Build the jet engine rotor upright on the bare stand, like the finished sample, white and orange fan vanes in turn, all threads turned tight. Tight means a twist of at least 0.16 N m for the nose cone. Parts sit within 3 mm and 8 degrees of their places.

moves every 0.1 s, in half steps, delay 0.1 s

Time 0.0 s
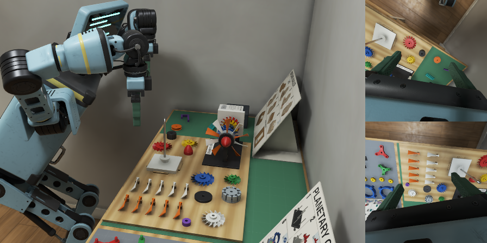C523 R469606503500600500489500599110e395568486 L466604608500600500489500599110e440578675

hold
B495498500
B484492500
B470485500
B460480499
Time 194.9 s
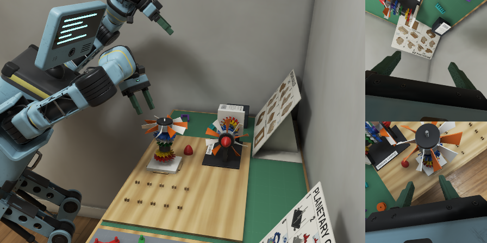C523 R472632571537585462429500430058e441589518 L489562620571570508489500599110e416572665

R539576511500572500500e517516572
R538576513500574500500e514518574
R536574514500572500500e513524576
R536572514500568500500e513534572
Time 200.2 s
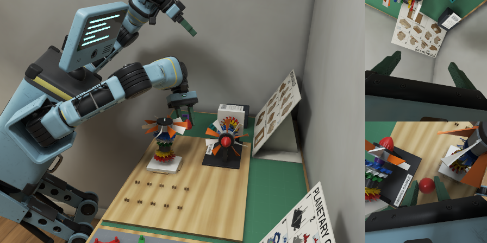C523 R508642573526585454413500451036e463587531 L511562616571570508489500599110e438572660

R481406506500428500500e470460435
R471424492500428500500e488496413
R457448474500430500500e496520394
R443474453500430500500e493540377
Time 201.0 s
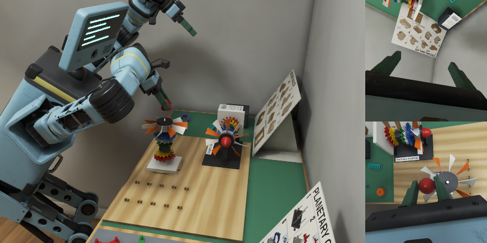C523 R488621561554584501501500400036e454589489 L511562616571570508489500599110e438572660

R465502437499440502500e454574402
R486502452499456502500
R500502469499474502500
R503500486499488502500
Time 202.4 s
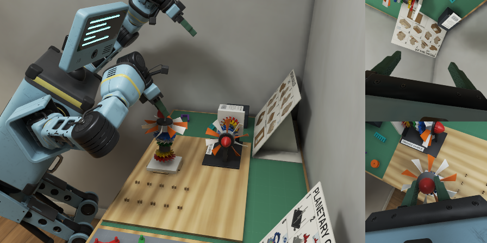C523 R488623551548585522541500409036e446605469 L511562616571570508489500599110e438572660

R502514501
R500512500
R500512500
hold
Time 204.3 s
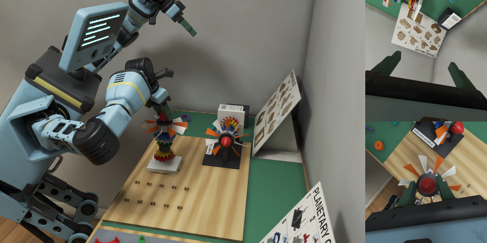C523 R488626552534588534572499430047e446610468 L511562616571570508489500599110e438572660

R491502504486404506500
R490502502485404503500
R492502498486404502500
R495500497485404499500
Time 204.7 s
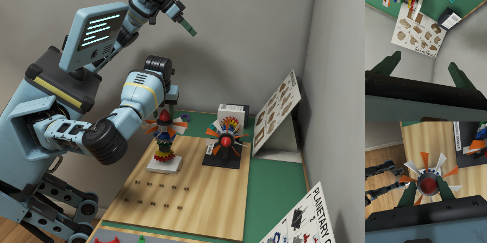C523 R486627553499593536600500503047e453612474 L511562616571570508489500599110e438572660

R496502495485406494500e530488542
R496502495486406493500e518466536
R496500494488404489500e507450530
R499500493488404487500e505454530
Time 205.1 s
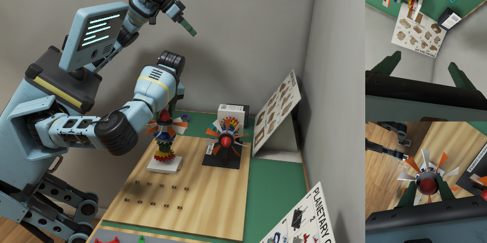C523 R485627552484596522580500560047e457609481 L511562616571570508489500599110e438572660

R503500495491406486500e504462527
R505502496492406485500e506476523
R505502496495404484500e499474515
R504502497499404484500
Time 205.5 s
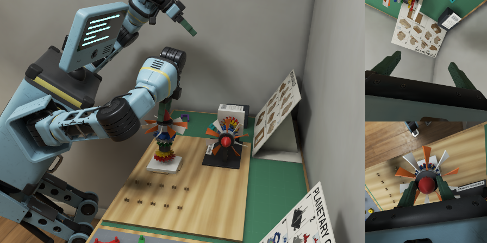C523 R486627550485599503522500597047e458601486 L511562616571570508489500599110e437572660

R505498498502404483500e501498503
R507500499504406484500e492490494
R506500501505416487500
R504500502505436491500
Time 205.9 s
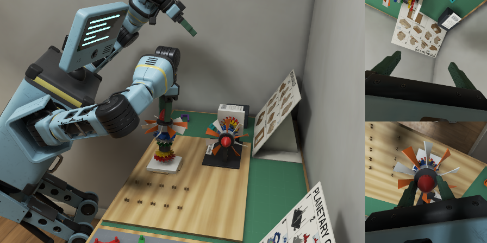C523 R487627550497600498455500589047e457599487 L511562616571570508489500599110e438572660

R502500501503460495500
hold
R500500500
R500500500502500501500
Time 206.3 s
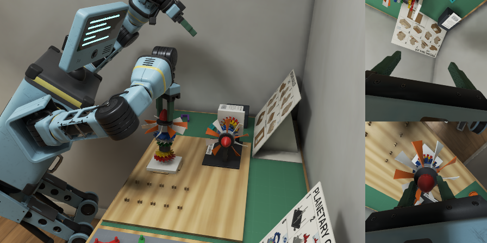C523 R487627550500600500434500575047e457600486 L511562616571570508489500599110e438572660

hold
R500500500500500500500
R500500500500500500484
R498498499
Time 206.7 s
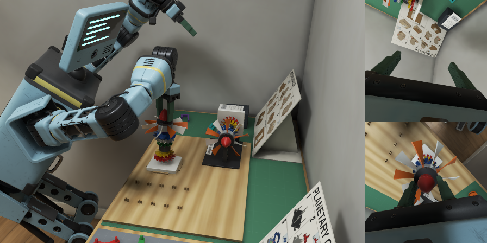C523 R487627550500600500434500575047e457600486 L511562616571570508489500599110e438572660

R498496499500506500500
R498498499500522500500e494486499
R498498499500548500500
R498498499500580500500
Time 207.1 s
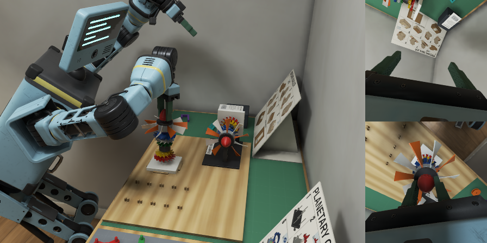C523 R487627550500600500443500582035e457599485 L511562616571570508489500599110e438572660

R498498499499604502500
R498498499499612502500e489480499
R499498502499612502500
R499498502500614500500
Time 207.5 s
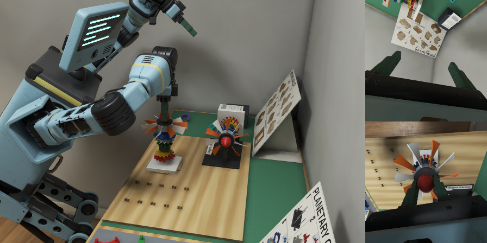C523 R487627550500600500524500597035e454595485 L511562616571570508489500599110e438572660

R499498502500614500500e489480499
R499498502500614500500
R499498502500614500500e487476500
R499498502502612501500
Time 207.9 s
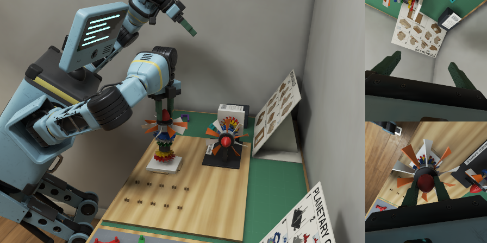C523 R487627550500600500583500556035e453592485 L511562616571570508489500599110e437572660

R499498502502612501500
R499498502499614502500e487478503
R500498500499614502500
R500498500500614500500e487476504
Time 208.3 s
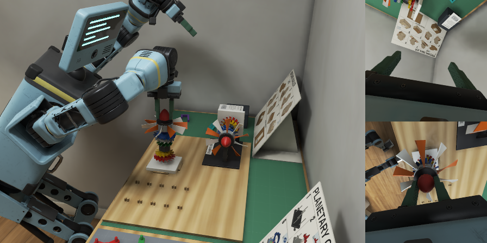C523 R487627550500600500597500476035e450588485 L511562616571570508489500599110e438572660

R500498500500614500500
R500498500500614500500e485476503
R502498501502614501500
R501498503500614500500e493490501
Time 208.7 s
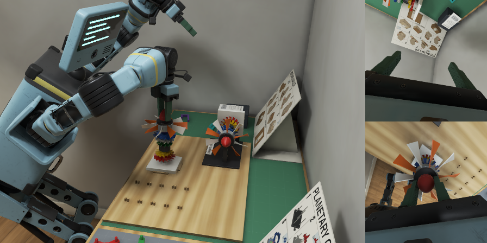C523 R487627550500600500547500411035e447583485 L511562616571570508489500599110e438572660

R501498503500612500500e500500500
R501498503500612500500e500500500
R500498500502614501500e500500500
R500498500500614500500e501502498
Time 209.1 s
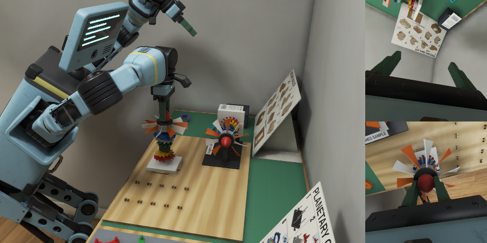C523 R487627550500600500466500406035e447582486 L511562616571570508489500599110e438572660

R500498500500614500500
R500498500500612500500e500500500
R500498500500602500500e505508498
R500498500500576500500e511518497
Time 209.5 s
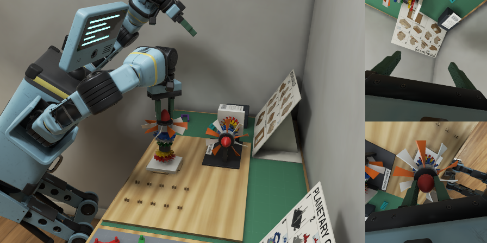C523 R487627550500600500408500462035e447582486 L511562616571570508489500599110e438572660

R500498500500540500510e517526497
R500498500502500501508e520532497
R500498500502460501500e516528495
R500498500500420500500
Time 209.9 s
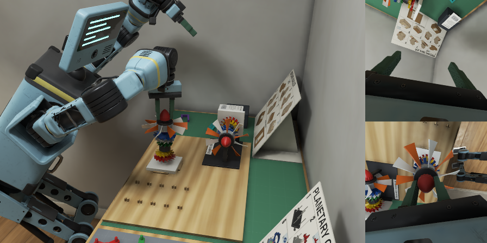C523 R487627550500600500404500474035e451588485 L511562616571570508489500599110e438572660

R500498500500396500500
R500498500500388500500
R500500500501388498500e509518500
R500502500501386498500
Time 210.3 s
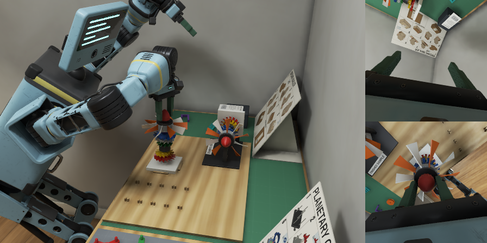C523 R487627550500600500442500418043e453592485 L511562616571570508489500599110e438572660

R498500499500386500500
R500500500498390499500e506510501
R500500500500392500500e502502501
R500500500500390500500
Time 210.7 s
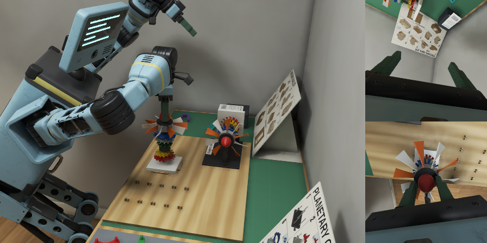C523 R487627550500600500521500402043e455595485 L511562616571570508489500599110e437572660

R500500500501388498500
R500500500501386498500e509518500
R500500500500386500500
R500500500500388500500
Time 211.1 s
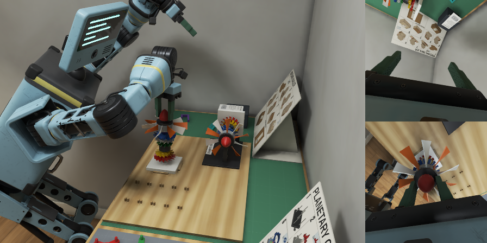C523 R487627550500600500586500449043e456598485 L511562616571570508489500599110e438572660

R500502500500386500500e509516505
R501500498501386498500
R500500500501388498500
R500500500500386500500e507514504
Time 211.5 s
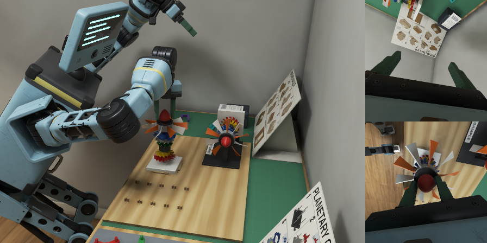C523 R487627550500600501595500530043e458602486 L511562616571570508489500599110e438572660

R500500500498388499500
R500500500501390498500e504508502
R500500500500390500500
R500500500500392500500e498496499
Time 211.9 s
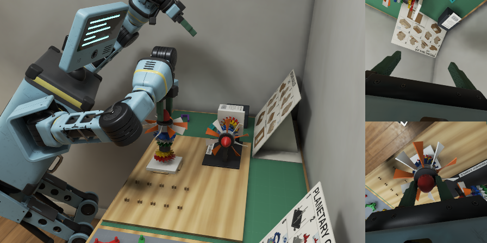C523 R487627550500600500542500591043e459605486 L511562616571570508489500599110e437572660

R500500500500392500500e496492498
R500500500501390498500
R500500500501394498500e504508502
R500500500498416499500e496492498
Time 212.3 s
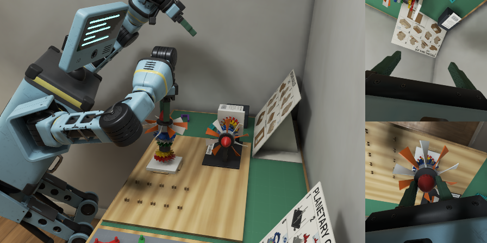C523 R487627550500600501455499589043e460606487 L511562616571570508489500599110e438572660

R500500500498446499500e489478495
R500500500500472500500
R500500500
hold
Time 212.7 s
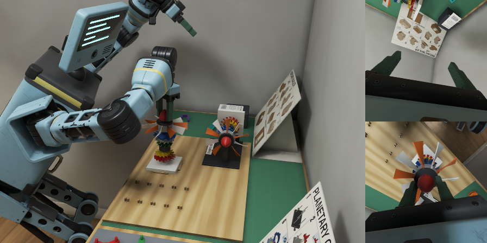C523 R487627550500600500434500575043e459603486 L511562616571570508489500599110e437572660

hold
R500500500500518500488e489480495
R500500500500540500500e485470494
R498498499500572500500
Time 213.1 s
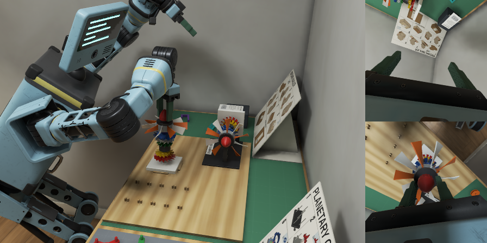C523 R487627550500600500445500583035e457600485 L511562616571570508489500599110e438572660

R500500500500598500500
R500500500500610500500e490480497
R500500500500612500500
R500500500500612500500
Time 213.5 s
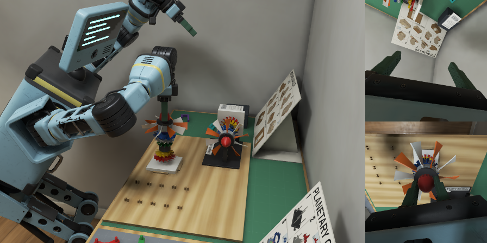C523 R487627550500600500508500600035e456597485 L511562616571570508489500599110e437572660

R500500500501610503500
R499500502501610503500
R499500502500612500500
R499500502500612500500e487480498
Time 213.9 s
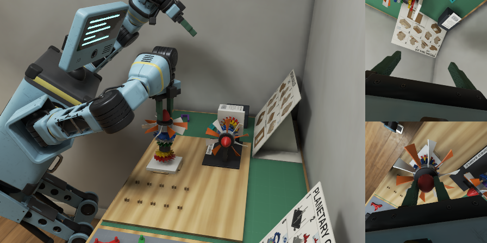C523 R487627550500600500578500562035e454595485 L511562616571570508489500599110e438572660

R499500502500612500500
R499500502500614500500
R499500502499614502500e488480501
R499500502499612502500
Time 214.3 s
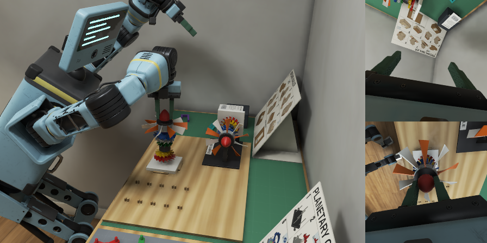C523 R487627550500600500599500484035e452591485 L511562616571570508489500599110e438572660

R499500502500614500500e486476502
R499500502502614501500
R499500502502614501500e485476503
R499500502500612500500
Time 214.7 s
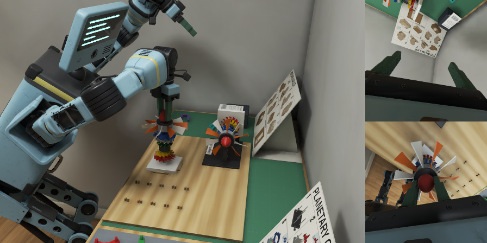C523 R487627550500600500554500416035e449586485 L511562616571570508489500599110e438572660

R499500502500612500500
R500500500499614502500
R500500500499614502500e499496502
R499500502500614500500e503504499
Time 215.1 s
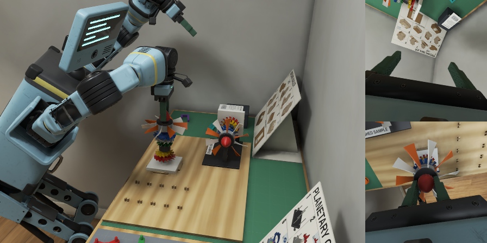C523 R487627550500600500463500407035e447582486 L511562616571570508489500599110e437572660

R500500500500612500500
R499500502500612500500e500500500
R500500500500610500500e504506497
R500500500500588500500e508512497
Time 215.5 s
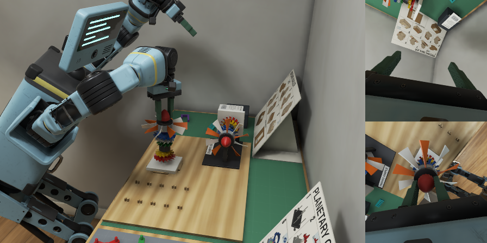C523 R487627550500600500411500454035e446582486 L511562616571570508489500599110e438572660

R500500500500558500510e513522496
R500500500500514500508e521534495
R500502500502476501500
R500500500502434501500
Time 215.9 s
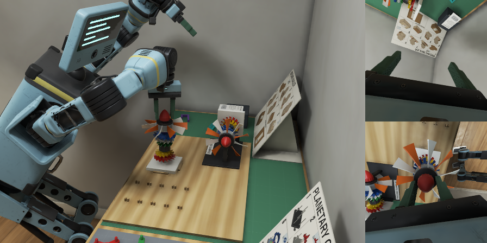C523 R487627550500600500402500482043e449586485 L511562616571570508489500599110e438572660

R500500500500404500500
R500500500498390499500
R500500500500388500500
R500500500500386500500
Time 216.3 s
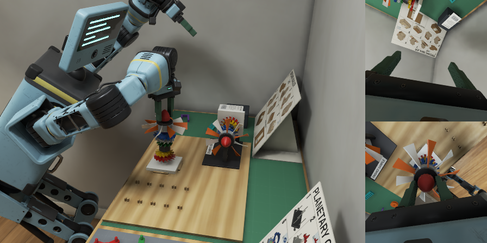C523 R487627550500600500436500423043e452591485 L511562616571570508489500599110e437572660

R501500498501386498500e509516500
R500500500501390498500
R500500500500392500500e503506499
R500502500500390500500
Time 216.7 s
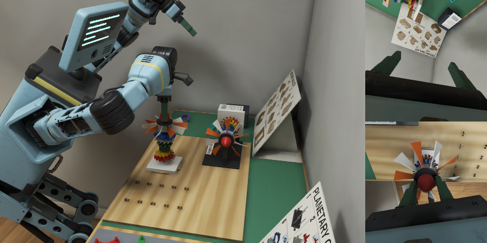C523 R487627550500600500513500401043e454595485 L511562616571570508489500599110e438572660

R500500500501388498500
R500500500501388498500e508516502
R500500500500388500500
R500500500498386499500
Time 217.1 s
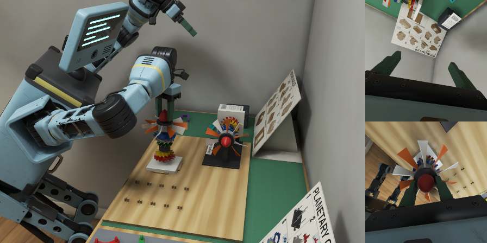C523 R487627550500600500582500442043e456598485 L511562616571570508489500599110e438572660

R500500500500386500500
R500500500500388500500e506514501
R500500500501386498500
R500500500501386498500
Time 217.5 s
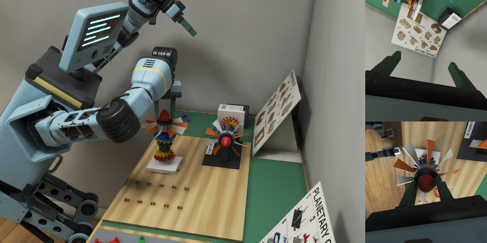C523 R487627550500600500597500522043e458602486 L511562616571570508489500599110e437572660

R500502500500388500500e507514504
R500500500500390500500
R500498500500390500500e504508502
R500500500498390499500e500500500
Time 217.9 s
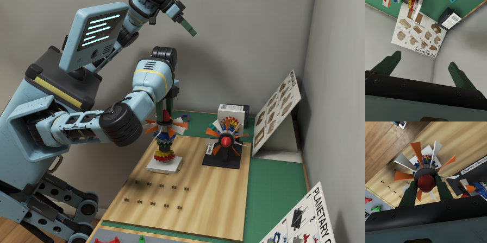C523 R487627550500600500550500587043e459605486 L511562616571570508489500599110e438572660

R500500500499392497500e496492498
R500500500501392498500e498496499
R500500500500390500500
R500500500500404500500e502504501
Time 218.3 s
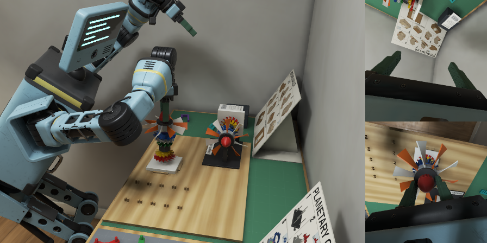C523 R487627550500600500472500596043e459605486 L511562616571570508489500599110e438572660

R500500500500432500500e493484496
R500500500500462500500e489478495
hold
hold
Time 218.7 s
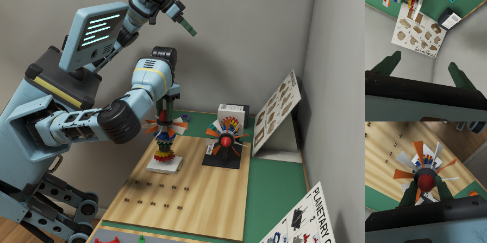C523 R487627550500600500434500575043e458603486 L511562616571570508489500599110e438572660

hold
R500500500500504500489
R500500500500518500500e491484495
R500500500500538500500e488476496
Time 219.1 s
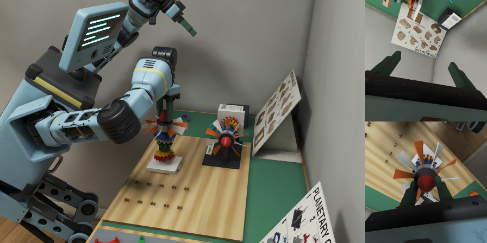C523 R487627550500600500436500577036e458603486 L511562616571570508489500599110e437572660

R500500500500570500500
R500500500500598500500e488478496
R500500500499610502495
R500500500499612502500
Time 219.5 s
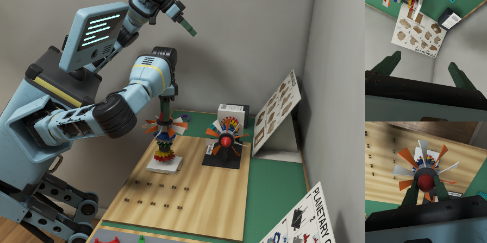C523 R487627550500600500487500599036e456598485 L511562616571570508489500599110e438572660

R500500500500610500500
R500500500500610500500
R499500502499610502500
R499500502499612502500e491482500
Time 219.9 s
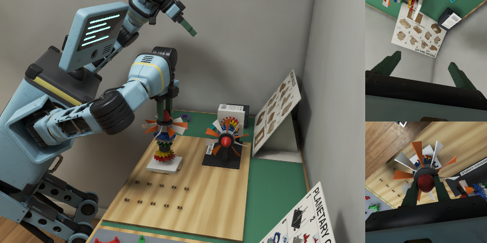C523 R487627550500600500564500577036e454595485 L511562616571570508489500599110e438572660

R499500502499612502500
R499500502500612500500e487478500
R499500502500614500500
R499500502500614500500
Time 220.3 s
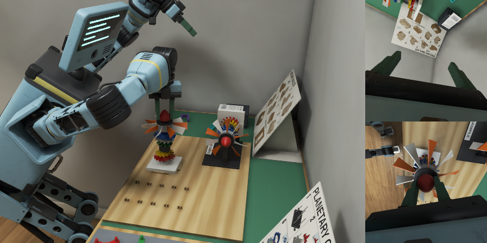C523 R487627550500600500600500505036e452591485 L511562616571570508489500599110e438572660

R499500502502614501500e487478500
R499500502502614501500
R499500502500614500500
R499500502499614502500e488478505
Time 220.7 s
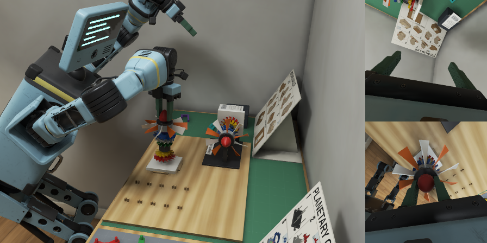C523 R487627550501600500562499422036e449586485 L511562616571570508489500599110e438572660

R499500502501612503500
R500500500502614501500
R500500500500614500500
R500500500500612500500e496494503
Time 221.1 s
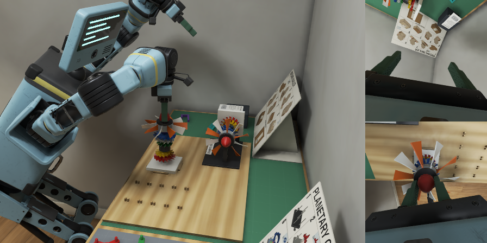C523 R487627550500600500484500401036e447582486 L511562616571570508489500599110e438572660

R500500500500614500500e502502501
R500500500500614500500e502502501
R500500500500614500500e500500500
R500500500500610500500e502502501
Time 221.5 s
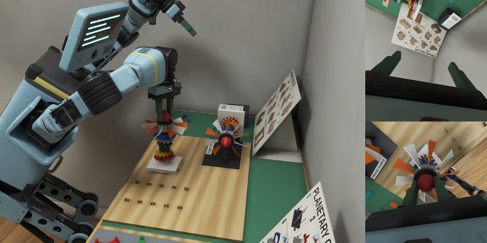C523 R487627550500600500422500437036e447582486 L511562616571570508489500599110e437572660

R500500500500588500500e508512497
R500500500500556500510e513522496
R500500500500514500507e519532494
R500502500502476501500
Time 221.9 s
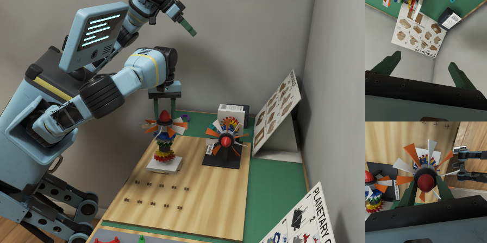C523 R487627550500600500401500487046e448584485 L511562616571570508489500599110e437572660

R500500500500434500500
R500500500500404500500
R500500500500390500500
R500500500500388500500
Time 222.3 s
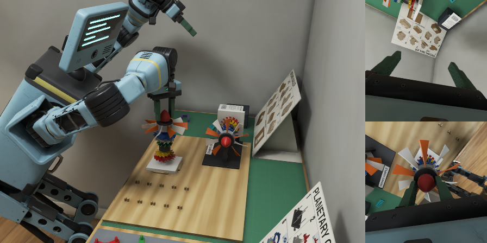C523 R487627550500600500421500438043e451590485 L511562616571570508489500599110e437572660

R500500500501386498500
R500500500500388500500e509516500
R500500500500390500500
R500500500501390498500e503506499
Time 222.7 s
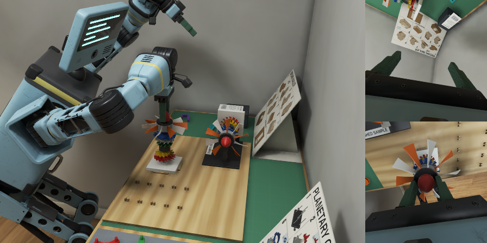C523 R487627550500600500493500400043e454595485 L511562616571570508489500599110e437572660

R500502500501390498500
R500500500500388500500
R500500500500386500500e510518503
R500500500501388498500
